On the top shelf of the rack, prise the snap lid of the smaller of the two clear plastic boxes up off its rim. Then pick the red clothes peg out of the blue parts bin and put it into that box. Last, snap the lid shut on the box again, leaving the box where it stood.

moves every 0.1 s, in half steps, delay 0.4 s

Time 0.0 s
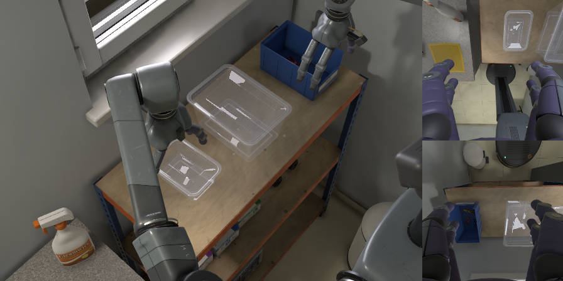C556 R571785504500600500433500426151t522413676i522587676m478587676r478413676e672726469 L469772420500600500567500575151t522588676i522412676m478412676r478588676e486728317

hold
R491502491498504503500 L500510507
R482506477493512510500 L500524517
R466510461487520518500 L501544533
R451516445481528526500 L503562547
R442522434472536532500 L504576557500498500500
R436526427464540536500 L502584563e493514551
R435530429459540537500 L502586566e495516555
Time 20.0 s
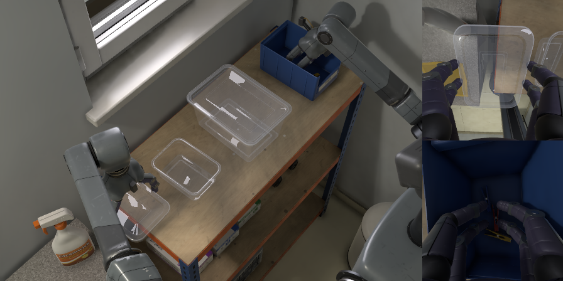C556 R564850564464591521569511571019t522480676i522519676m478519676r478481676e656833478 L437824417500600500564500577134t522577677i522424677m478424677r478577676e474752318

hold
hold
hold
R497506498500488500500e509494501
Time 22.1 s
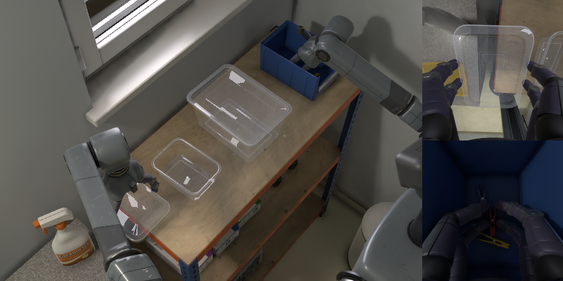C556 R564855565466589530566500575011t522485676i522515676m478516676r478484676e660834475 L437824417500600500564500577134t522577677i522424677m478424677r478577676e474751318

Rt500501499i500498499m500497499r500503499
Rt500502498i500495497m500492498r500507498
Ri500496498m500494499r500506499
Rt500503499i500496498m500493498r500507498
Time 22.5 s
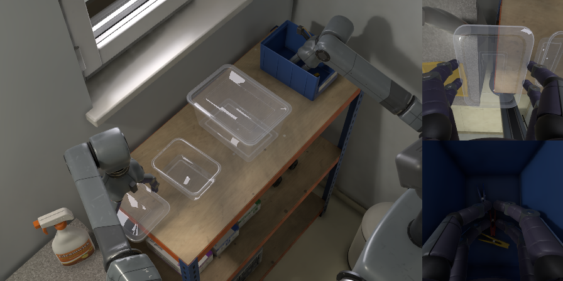C556 R564855565466589530566500575001t522491676i522510676m478514676r478486676e660834475 L437824417500600500564500577134t522577677i522424677m478424677r478577676e474751318

Rt500501500i500498499m500495499r500505499
Rm500495498r500505498
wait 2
R500502500
hold
R500498500
R500496500
R500490500
R500486500
R500478500
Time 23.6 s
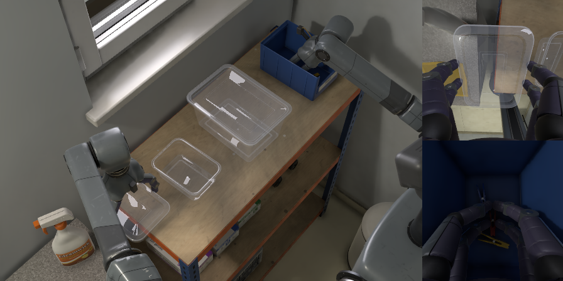C556 R564855565466589530566500575000t522492675i522508675m478513676r478486676e660834476 L437824417500600500564500577134t522577677i522424677m478424677r478577676e474752318

R500472497
R501462498
R500454500
R500442500
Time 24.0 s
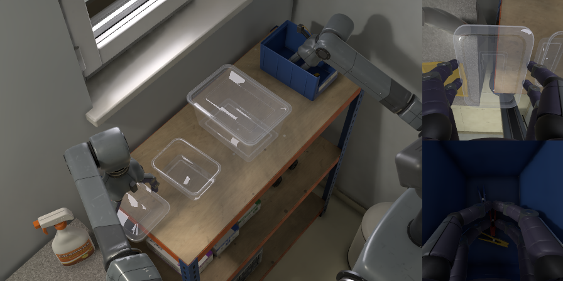C556 R564852565466589530566500575000t522492675i522508675m478513676r478486676e660833476 L437824417500600500564500577134t522577677i522424677m478424677r478577676e474751318

R500440500
R500460500
hold
hold
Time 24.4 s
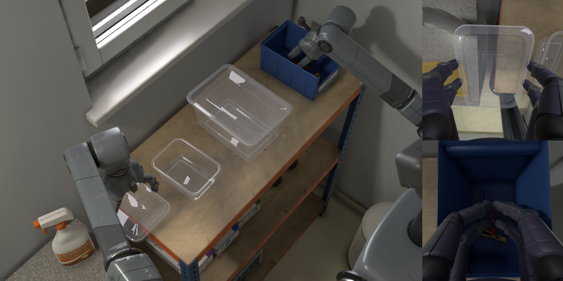C556 R564842565466589530566500575000t522492675i522508675m478513676r478486676e658831479 L437824417500600500564500577134t522577677i522424677m478424677r478577676e474751318

hold
hold
hold
R500480500
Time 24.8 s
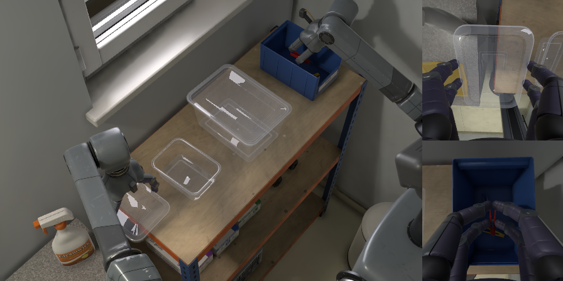C556 R564837565466589530566500575000t522492675i522508675m478513676r478486676e657829480 L437824417500600500564500577134t522577677i522424677m478424677r478577676e474751318

R500456500e494480515
R500432500e489470522
R498420496
R492420487500494500500
R480432476498486499500
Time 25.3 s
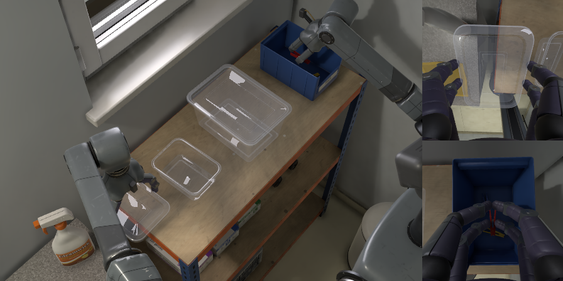C556 R564834565466589530566500575000t522492675i522508675m478513676r478486676e657827482 L437824417500600500564500577134t522577677i522424677m478424677r478577676e474751318

R461452458500476497500e478480516
R444470438501468498500e497474515
R434484423500462500500e495480511
R431490418498456499500e490480510
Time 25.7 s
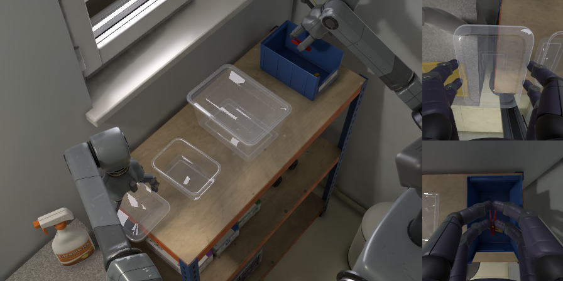C556 R562818563465589529564500577000t522492675i522508675m478513676r478486676e652821487 L437824417500600500564500577134t522577677i522424677m478424677r478577676e474751318

R427496416498454499500e485480511
R425496416498454499500e469492509
R425496416498454499500e460494508
R423494415498456499500e463484510
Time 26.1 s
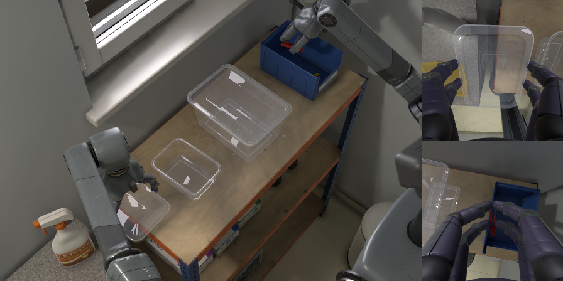C556 R549812548460590520543499590000t522492675i522508675m478513676r478486676e650816489 L437824417500600500564500577134t522577677i522424677m478424677r478577676e474751318

R425494416497456500500e454486509
R426496415497454500500e442492505
R426496415498454499500e445480508
R425494416500456500500e439478506
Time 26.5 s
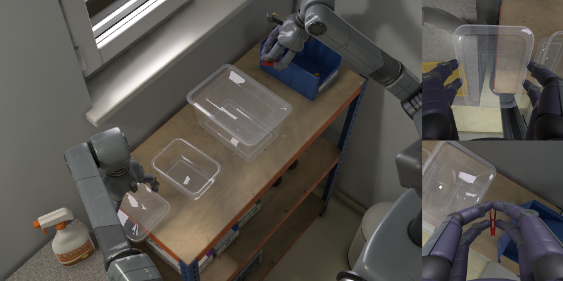C556 R533811529458591505509499600000t522492675i522508675m478513676r478486676e642813492 L437824417500600500564500577134t522577677i522424677m478424677r478577676e474751318

R425494416500456500500e434480502
R425496416498456499500e433472501
R426496418498456499500e427476495
R426500418500458500500e422486486
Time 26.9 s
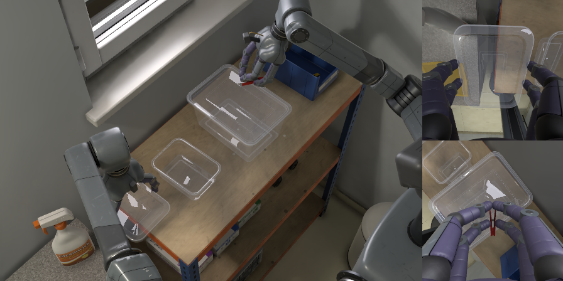C556 R516810510460591490475499597000t522492675i522508675m478513676r478486676e629809493 L437824417500600500564500577134t522577677i522424677m478424677r478577676e474752318

R426510418499464502500
R429520420499470502500
R433532425499476502500
R434542428499482502500
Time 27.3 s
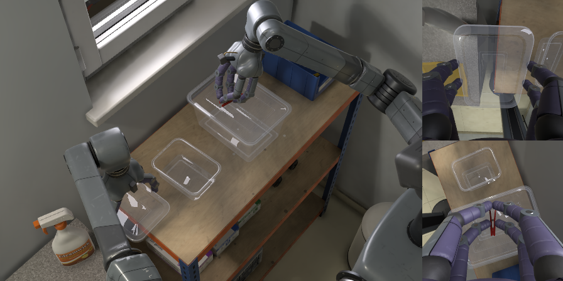C556 R500810491467592477444500583000t522492675i522508675m478513676r478486676e612804492 L437824417500600500564500577134t522577677i522424677m478424677r478577676e474752318

R435554429499488502500
R440560432500492503500
R452562443500496503500
R464560457500498503500
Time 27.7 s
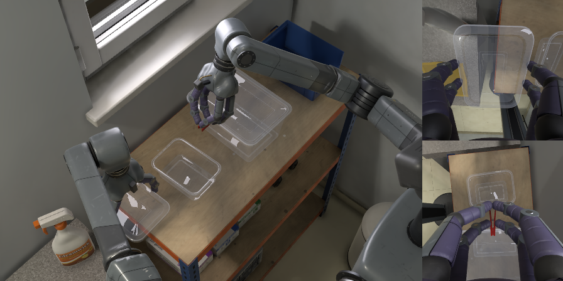C556 R485815474473591470427501569000t522492675i522508675m478513676r478486676e597805486 L437824417500600500564500577134t522577677i522424677m478424677r478577676e474752318

R480562476 Lt500460501r500432495
R493562493499500502500
R498554499e514518500
R502542501
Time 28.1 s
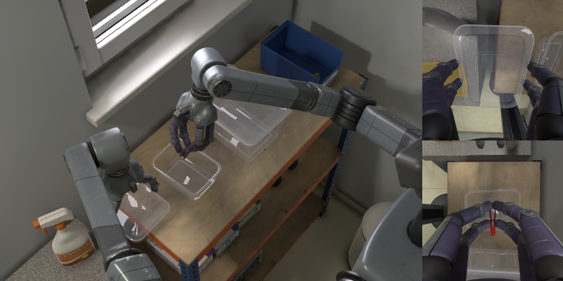C556 R472828460474591468423501564000t522492675i522508675m478513676r478486676e590810480 L437824417500600500564500577134t522577677i522424677m478424677r478577676e474751318

R502520501
R500506500
hold
hold
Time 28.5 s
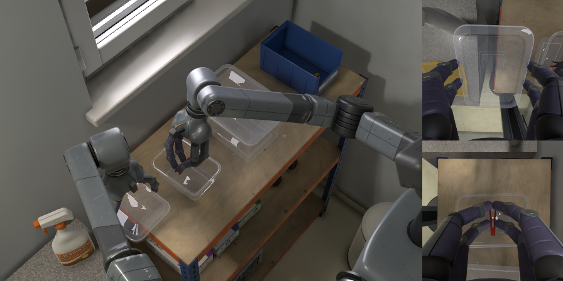C556 R470841458474591467423501564000t522492675i522508675m478513676r478486676e591814479 L437824417500600500564500577134t522577677i522424677m478424677r478577676e474752318

hold
R501514498
R500528497
R500534497
R501530498
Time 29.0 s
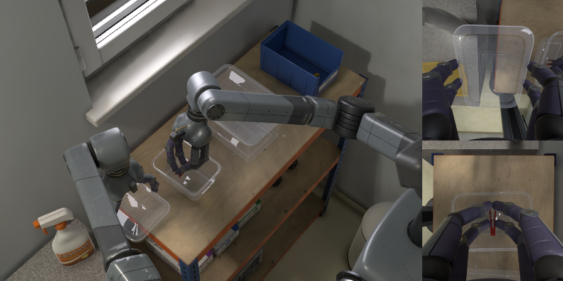C556 R470842458473591467423500564000t522492675i522508675m478513676r478486676e592815479 L437824417500600500564500577134t522577677i522424677m478424677r478577676e474752318

R501528498
R500526500
R500524500
R500520500
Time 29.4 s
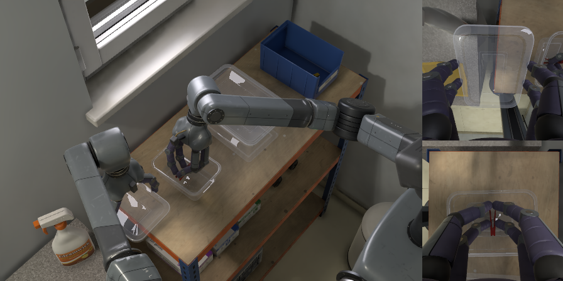C556 R470848457473591467423500564000t522492675i522508675m478513676r478486676e593817478 L437824417500600500564500577134t522577677i522424677m478424677r478577676e474752318

R500512500
hold
hold
hold
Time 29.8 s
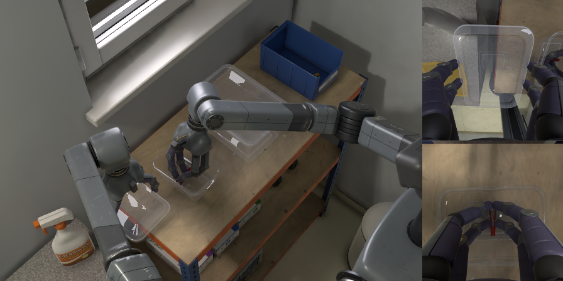C556 R470854457473591467423500564000t522492675i522508675m478513676r478486676e593819478 L437824417500600500564500577134t522577677i522424677m478424677r478577676e474752318

Rt500500499i500499499m500496498r500504498
Rt500494500i500505500m500501499r500499499
Rt500488501i500512501m500507500r500493500
Rt500487501i500514501m500509501r500491501
Ri500510501m500508501r500492501
Rm500504500r500496500
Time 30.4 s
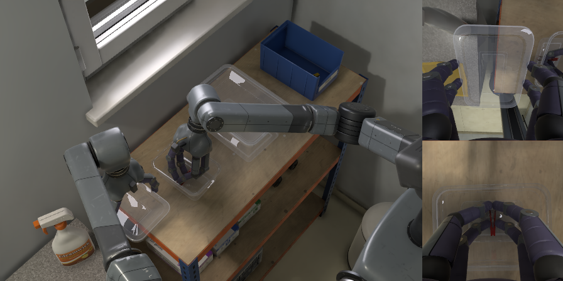C556 R470855457473591468423500564000t522491675i522508675m478514676r478486676e593820477 L437824417500600500564500577134t522577677i522424677m478424677r478577676e474752318

hold
hold
R501490498
R501470498
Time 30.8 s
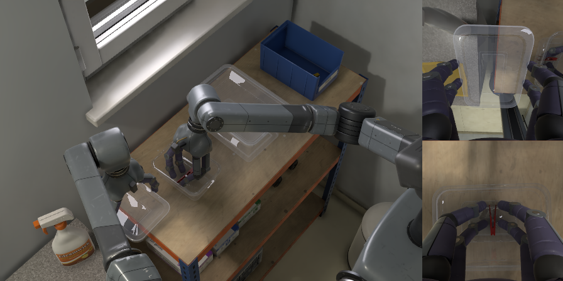C556 R470855457473591468423500564023t522478676i522521676m478521676r478479676e593820477 L437824417500600500564500577134t522577677i522424677m478424677r478577676e474752318

R500452500
R500442500
R502430501
R504414501
R517404500 L509500509
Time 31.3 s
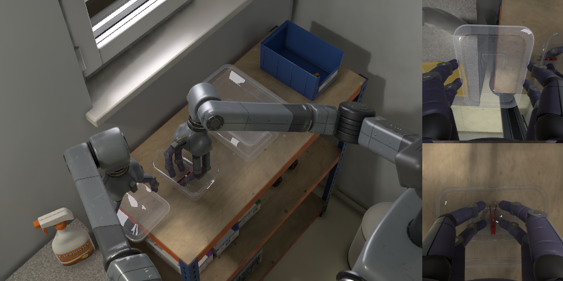C556 R470851457473591467423500564026t522477676i522522676m478522676r478477676e593818478 L437824417500600500564500577134t522577677i522424677m478424677r478577676e474752318

R538404498e512468521 L520500524
R562416500500502500500e533478529 L536500543
R582430509500506500500 L550500561
R598450521500512500500 L561502573
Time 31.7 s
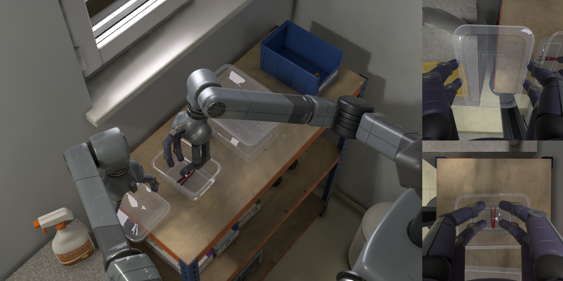C556 R471834457473591468423500564026t522477676i522522676m478523676r478477676e590812480 L437824417500600500564500577134t522577677i522424677m478424677r478577676e474752319

R606468531499518502500 L563502577
R608480538499524502500 L561502576502498501500
R611484540500526500500 L560502575e512492565
R612484539500526500500 L559504572e515492568
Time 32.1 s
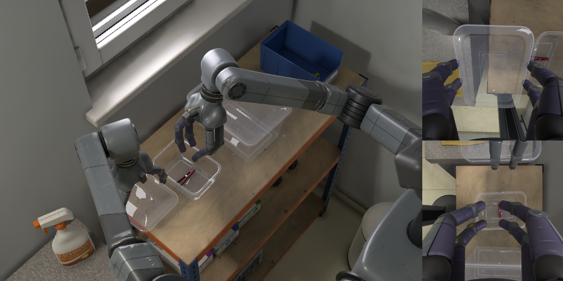C556 R485817458471591469426499567026t522477676i522522676m478523676r478477676e602809487 L445824428500600500564500577134t522577677i522424677m478424677r478577676e474750328

R612484539499524502500 L556506570
R611484540499526502500 L548516559
R611484540499526502500 L538526547
R604484537498524503500 L527530534
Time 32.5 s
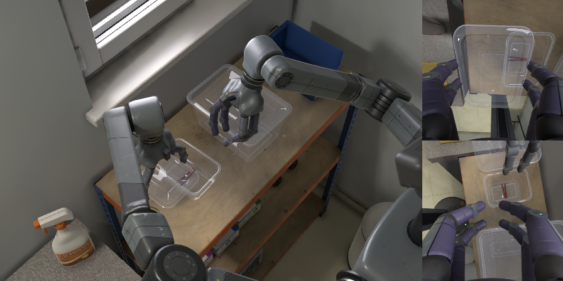C556 R509812467464590476439497579026t522477676i522522676m478523676r478477676e626812492 L459825445500600500563501577134t522577677i522424677m478424677r478577676e477749343

R596486534496522502500 L520528524
R581490528497518500500 L514520515
R558492519499512502500 L507508507
R532496511500508500500e556460484
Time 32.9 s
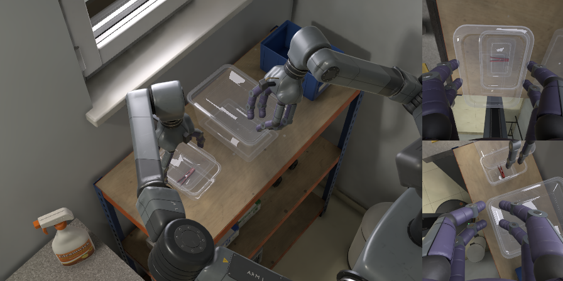C556 R530808475458589483454496589026t522477676i522522676m478523676r478477676e648810492 L468829456500600500563501577134t522577677i522424677m478424677r478577676e479751351

R512498504
hold
hold
L500500500
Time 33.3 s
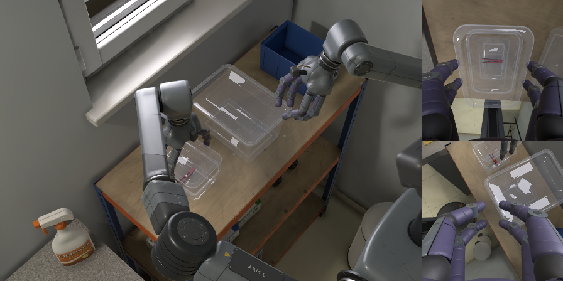C556 R548805481453587488468496594026t522477676i522522676m478523676r478477676e676798487 L471833460499600500563500577134t522577677i522424677m478424677r478577676e480752355

hold
hold
hold
L499504494507500500500
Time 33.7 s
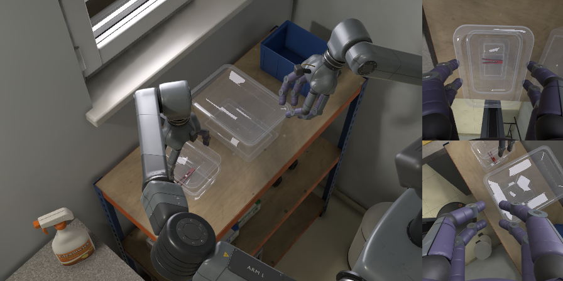C556 R549805482454588488468496595026t522477676i522522676m478523676r478477676e676797486 L471833460500600500563500577134t522577677i522424677m478424677r478577676e480752355

L500506493516500502500
L501506488523500502500
L503506485528500503500
L504506488524500500500
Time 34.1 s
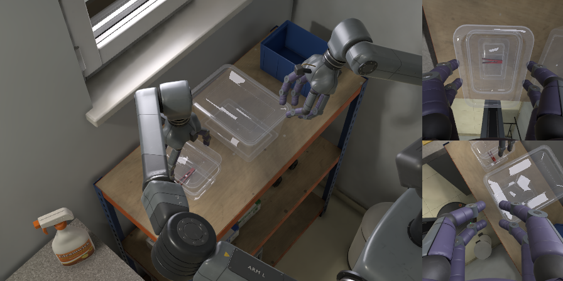C556 R549805482454588488468496595026t522477676i522522676m478523676r478477676e676797487 L471833460499600501564500577134t522577677i522424677m478424677r478577676e479752353

L503504492519502501500
L502508497
L502510501503500500500
L500508507e503496507
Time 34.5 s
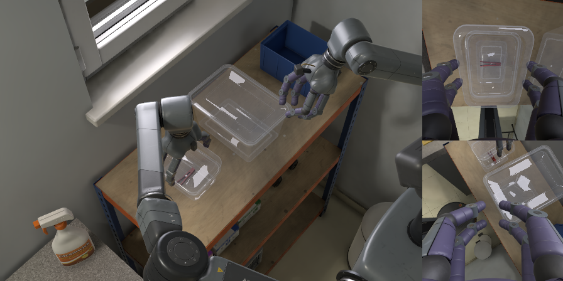C556 R549805481454588488468496595026t522477676i522522676m478523676r478477676e676797487 L471835458498598518564487576134t522577677i522424677m478424677r478577676e475753340

L499504509e503496512
L497498510
L500502510497500500500
R500500500 L499508512491500499500
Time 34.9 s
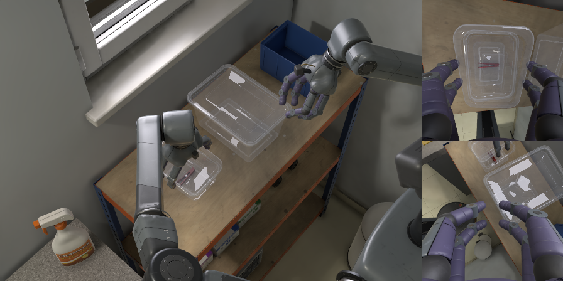C556 R549805482454588488468496595026t522477676i522522676m478523676r478477676e676797487 L472837458498597525564482575134t522577677i522424677m478424677r478577676e474754338

L499516512484500498500
L499520512481500499500
L500524510478500499500
L500524507478500499500
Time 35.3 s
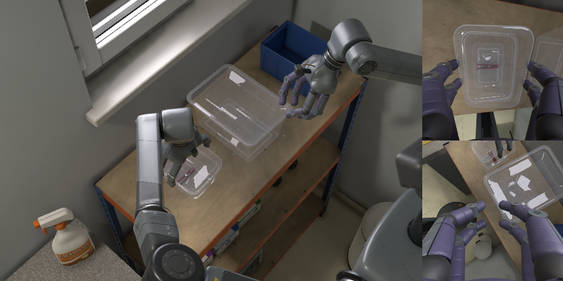C556 R549805481454588488468496595026t522477676i522522676m478523676r478477676e676797487 L472837460498597523564484575134t522577677i522424677m478424677r478577676e475754342

L500522507480500498500
L500516503488500499500
L500508500
hold
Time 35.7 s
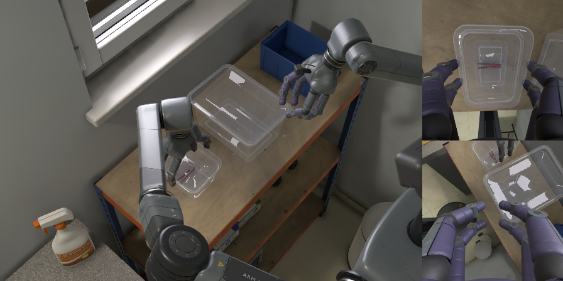C556 R549805482454588488468496595026t522477676i522522676m478523676r478477676e676797487 L471842462499600508564494577134t522577677i522424677m478424677r478577676e478756354

L500502497500500500500
hold
hold
L500512500
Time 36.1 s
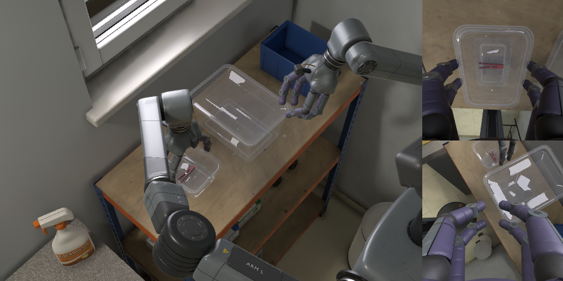C556 R549805482454588488468496595026t522477676i522522676m478523676r478477676e676797487 L471844463500600501564500577134t522577677i522424677m478424677r478577676e480757358

L500520500
L500530500
L500540500
L500546500t500458500r500435495
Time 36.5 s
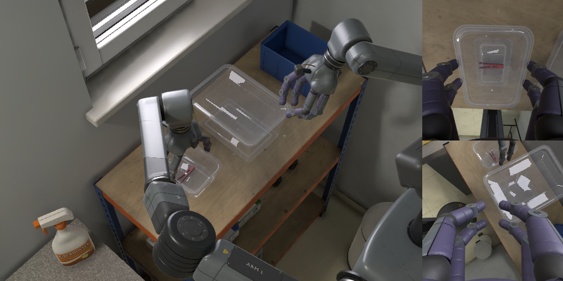C556 R549805482454588488468496595026t522477676i522522676m478523676r478477676e676797487 L471844463500600500564500577134t522577677i522424677m478424677r478577676e480757358

L500550500
L498552499
hold
hold
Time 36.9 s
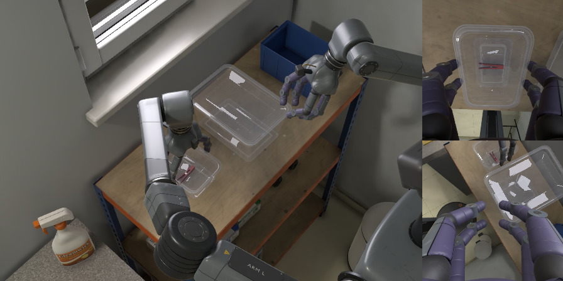C556 R549805481454588488468496595026t522477676i522522676m478523676r478477676e676797486 L471845463499600501564500577134t522577677i522424677m478424676r478576676e480758359

L498532499
L498512499
L498502499
L498494499
L501488498
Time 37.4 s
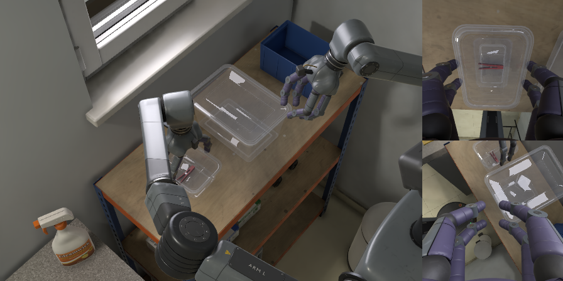C556 R550805481453588488468496595026t522477676i522522676m478523676r478477676e676797486 L471845463499600501564500577133t522576677i522423676m478423676r478576676e480758359

L501486498
hold
L500498500
hold
